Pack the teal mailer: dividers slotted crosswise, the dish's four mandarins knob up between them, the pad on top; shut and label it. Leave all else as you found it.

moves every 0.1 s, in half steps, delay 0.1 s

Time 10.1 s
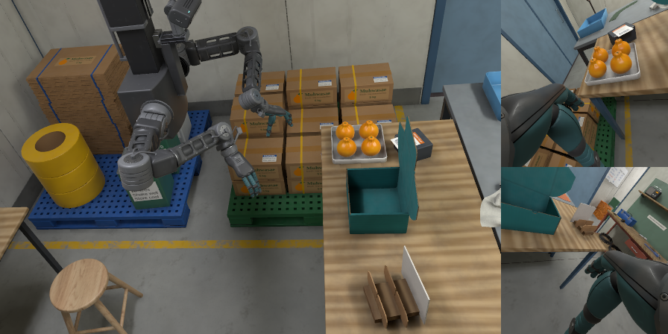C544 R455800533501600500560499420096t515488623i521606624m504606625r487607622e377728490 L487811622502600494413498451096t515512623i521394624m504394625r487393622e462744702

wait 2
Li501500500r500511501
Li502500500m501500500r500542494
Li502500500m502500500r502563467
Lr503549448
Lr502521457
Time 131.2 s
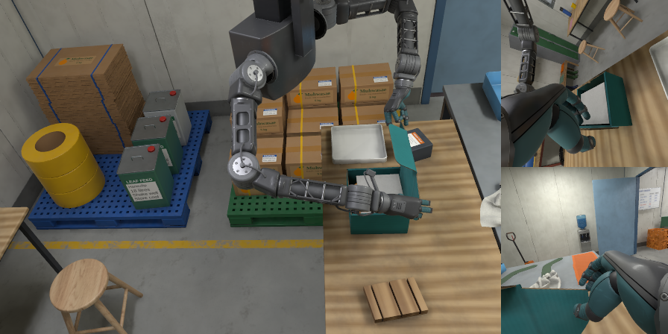C544 R592780473553570547579479442033t515523624i524571625m506571625r490540566e461739490 L603779569531586458586493550030t515476625i523430626m506430625r490460566e622710683

Rt500505500i500496500m500495500 Lt500494500i500506500m500505500
Rt500504500i500496500m500495500 Lt500495500i500506500m500506500
Rt500504500m500495500 Lt500495500i500506500m500506500
Rt500504500i500496500m500494500 Lt500495500i500506500m500505500
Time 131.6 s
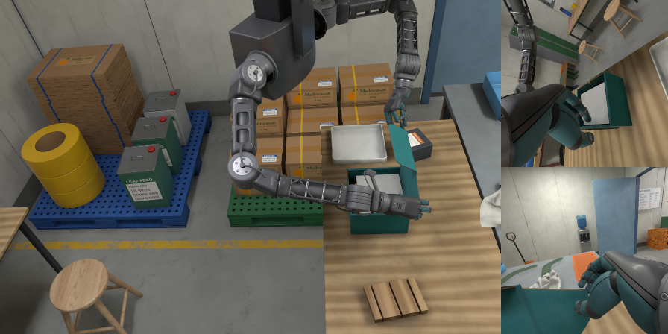C544 R592780473553570547579479442021t515529624i524566625m506564626r490540566e461739490 L602779569531586458586493550017t515468625i523437626m506436625r490460566e622710683

Rt500504500i500496500m500494499 Lt500494500i500506500m500506500
Rt500504500i500496500m500499499 Lt500499499i500506499m500501499
Rt500504500i500496500m500501500 Li500506500
Rt500504500i500496500 Lt501493498i500502499m500505498
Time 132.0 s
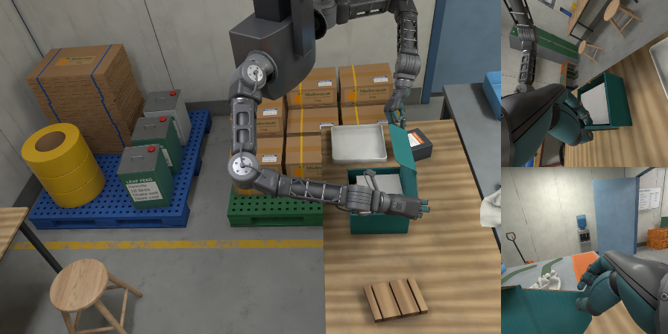C544 R592780473553570547579479442011t515534624i524561625m506559625r490540566e461739490 L602779569531586458586494550008t515465625i524445626m506439627r490460566e622710683

Rt500504500i500496500 Lt501488497i499503498m500508498r500499498
Rt500504500i500496500 Lt501484495i499504497m500510496r500500497
Rt500504500i500496500 Lt501485495m499511495r500500497
Rt500503500i500498500m500499500 Lr500500497
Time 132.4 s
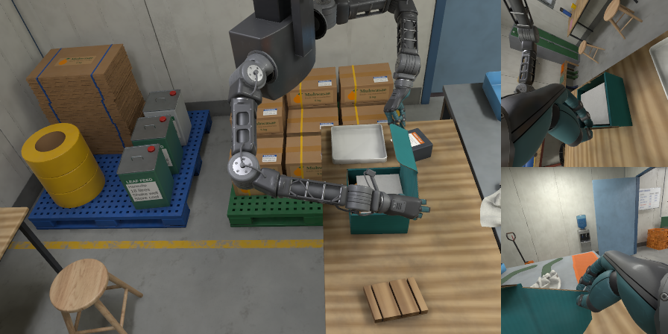C544 R592780473553570547579479442005t515539624i524557625m506561626r490540566e461739490 L602779569530586458586494550003t515462624i523449624m507439626r490459564e622710683

Rt500504498i499498499m500496499 Lr500500497
Rt501509496i498495498m500494498r500500497 Lr500500497
Rt501513495i498493497m500493497
Rt501512495r500500497 Lt502487496r500499497
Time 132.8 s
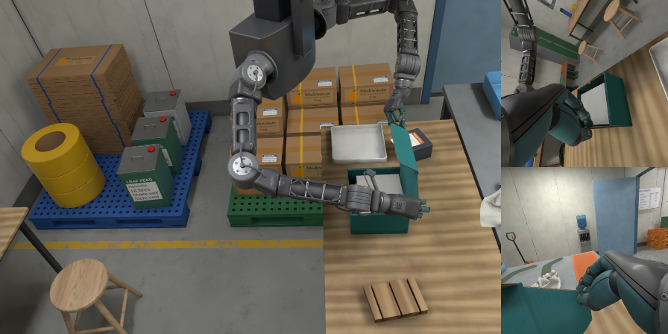C544 R592780473553570547579479442001t515541624i524555625m506559625r490540565e461739490 L602779569530586458587494550002t515462624i523449624m506440626r490460560e622710683

Rr500500497
hold
Rr500500497 Lr500499498
R496500500r500501497 L497500499500498500500
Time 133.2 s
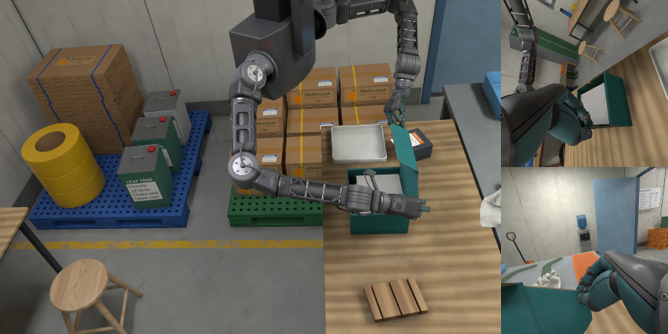C544 R592780473553570547579479442000t515542623i523555625m507558625r490540561e461739490 L602779569530586458587494550002t515461624i523449624m506440626r490459557e622710683

R479500504503510501500 L480500498501488502500
R459502507506518501500 L460502497500478507500
R449504513507524503500m499494497r500501498 L450502492498474511500
R451504519507524503500e444476502 L451502486497472514500
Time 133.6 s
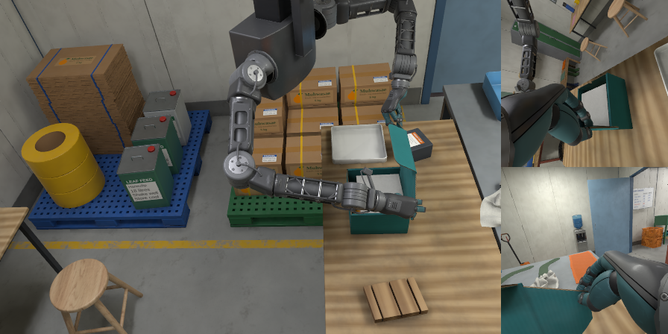C544 R588780473556570545575481437000t515542623i523555625m507559625r490541558e456736489 L599780569531587461583495556002t515461624i523449624m506440626r490458556e622710683

R452504525509524504500e446504515 L451502482495470515500
R451506531510526505500i499494498r500501499e442526527 L448504478495468518500
R451508535509528504500e445534532 L448506474490468518500m500507497r500499500
R455510538510528501500e450534534 L452508469486468519500
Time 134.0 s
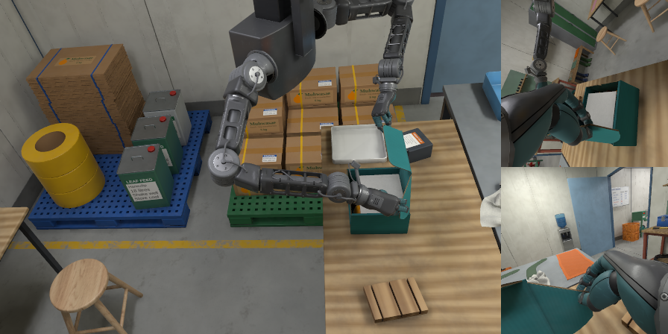C544 R578781478561569539563486424000t514543623i523555625m506558624r490542556e444735491 L588781566530589465570505571000t515461624i523449624m506443625r490458556e622715680

R461510539512526500500e458532534 L456510468483470518500i499504499m500505498
R465510541513524501500i498493497m500497499 L460510466481470519500i498505498
R475508542512524504500 L471508469481472519500
R483506541513522506500 L480506468478474518500i498507497
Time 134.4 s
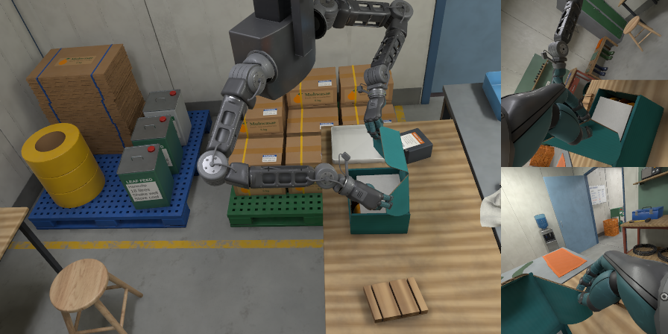C544 R570782485567567532549493413000t515542623i523555625m506556624r490543556e435741498 L579782560526589462552521583000t516460624i523447625m506444625r490457556e620729678

R491504539513520506500 L487504468477474519500
R493504538513520509500 L487504468477474519500
R492506540512522504500 L484506467478474514500
R492510540512526500500 L482508468480470506500
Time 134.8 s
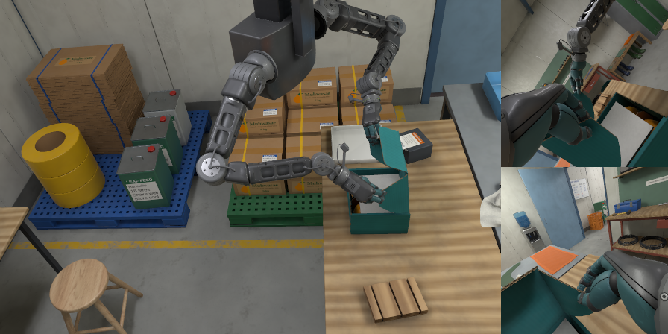C544 R567783493569567527535502406000t515542623i523556625m506556624r490543556e434747502 L576783553522586453531540586000t515460624i523446625m506445624r490457556e613744678

R488516538511528495500m500499500 L477516472482470497500t501490496i498510496m500503499e441584481
R484524531509524492500 L472522475485474491500
R474538519508514486500 L463536486490486480500i499509496m500502499
R461554506504502481500e446502541 L451552498495498470500
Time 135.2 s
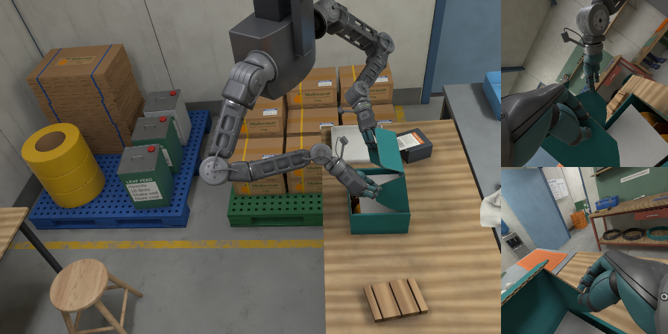C544 R565785500575563519518508402000t515541623i523556625m506555624r490543556e433756511 L573785547532579448514550585000t514460623i523446625m507445625r490457556e602760675

R456564497499492479500 L446564508502506466500
R459568491495486482500 L452568514508512464500
R466568488493484481500 L461570513510514463500
R472568489492486479500t502513495i500493498m500500501 L467572511510512463500t503491497i498510496e481514493
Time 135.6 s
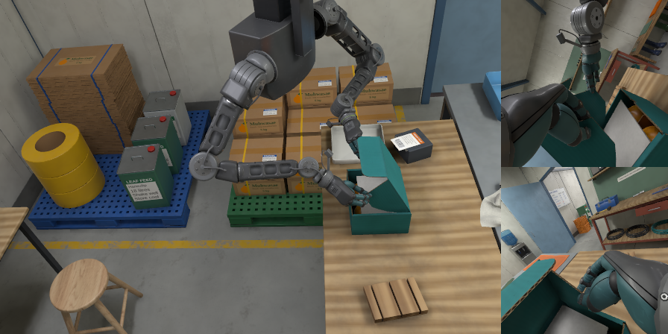C544 R557795500582553521522505403000t515541624i523555624m506555624r490543556e422756519 L564795548548570447525547585000t514459623i524445625m507445624r490457556e593769673

R476572492492492476500 L473574510507508462500e476518489
R480572494496496474500m500497498 L476576508505504464500e470522486
R485556498498500482500 L484560505503502472500
R492526498 Lt504492498i497512495
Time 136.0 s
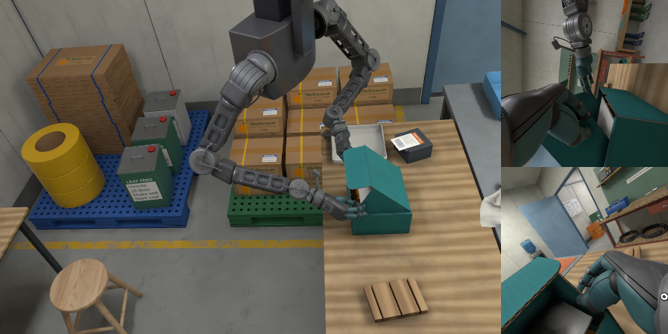C544 R552809499588539525529496404000t515539624i524554625m506555624r490543556e421767539 L559808550562558447540535585000t514459623i524445625m507444625r490457556e588773672

hold
L499506498
Rt500513496i499495499 Li497510496
R498500497t500506498i499498499 Lt502496499i499504498m500501499
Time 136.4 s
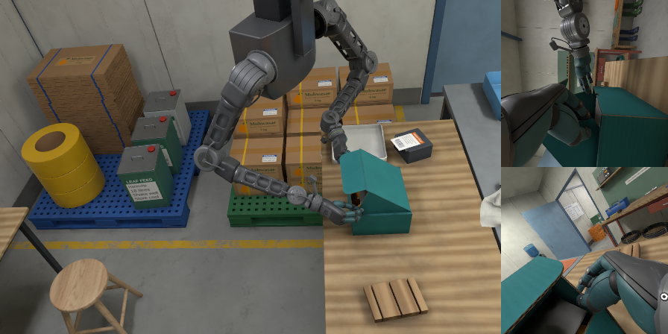C544 R552812499590536525528495404000t516539624i524554625m506553622r490543556e423770546 L559811550566554447542532585000t514459623i524446625m507445625r490457556e586774671

R498500497497498499500t500499500i500501500m500501500 L500506500504502500500t500501500i500499500m500499500
R495500496t500498500i500503500m500503501 L498506501t500503500i500498500m500497500
R492498498497500499500t500496499i500505500m500505500 L492504503504500500500t500505500i500496500m500496500
R476496499t500487499i500513500m500514501r500499503 L475500502t501507500i500493499m500494500r500501503
R456494502t499472499i500521501m500523502r500499505 L455496504502500499500t502508501i500494500r500503506
